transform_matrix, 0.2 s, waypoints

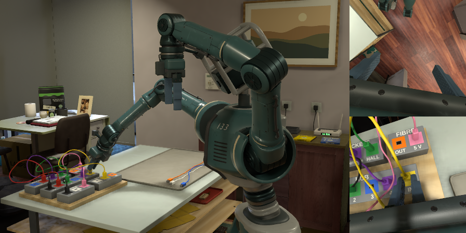R 530 -583 85, 42 -42 -81, -70 -72 1, 14. L 305 178 471, 0 0 -100, 0 100 0, 110. Base. Camera 533 1310 633, -20 -96 -17, -98 20 -1
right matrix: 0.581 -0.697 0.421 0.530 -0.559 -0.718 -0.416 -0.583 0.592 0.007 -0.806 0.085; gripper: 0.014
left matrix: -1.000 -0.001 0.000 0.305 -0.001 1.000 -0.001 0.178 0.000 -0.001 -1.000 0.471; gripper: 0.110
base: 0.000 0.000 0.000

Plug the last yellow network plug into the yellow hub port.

right matrix: 0.581 -0.696 0.422 0.530 -0.559 -0.718 -0.416 -0.583 0.592 0.006 -0.806 0.073; gripper: 0.000
